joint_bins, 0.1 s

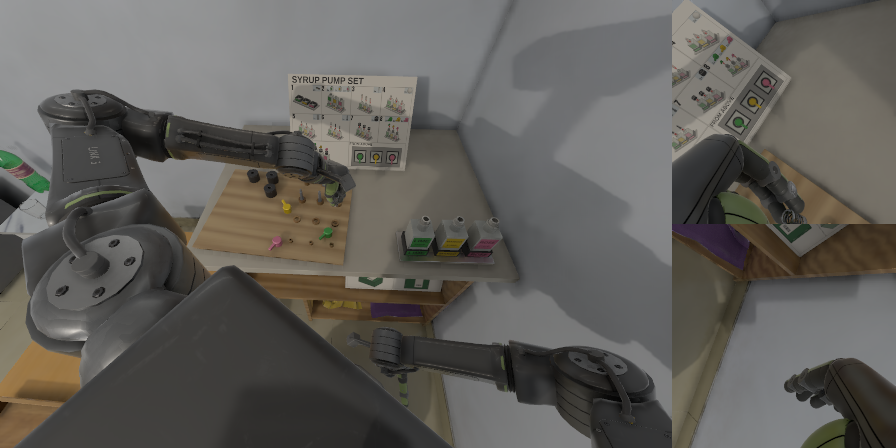R joints 57 2 -126 93 -135 94 -82, 241 -76 686, -36 -56 -75, 91 -4 -41, 96, tips 15 -12 123, 21 106 124, 4 106 125, -13 107 122, -28 104 102. L joints 89 78 -106 127 45 -57 68, 428 314 941, 0 -1 -100, -100 -6 0, 5, tips 15 -36 125, 24 -55 126, 6 -55 125, -10 -41 59, -22 -41 54. Torso joints 459. Base. Head 37 53. Camera 81 48 1419, 47 36 -80, 61 -79 0

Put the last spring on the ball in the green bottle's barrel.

128 128 128 128 128 128 128 255 128 128 128 128 128 128 128 128 128 128 128 128 128 128 128 130 112 134 126 133 116 137 0 128 128 128 128 128 128 128 128 128 128 128 128 128 128 128 128 128 128 128 128 128
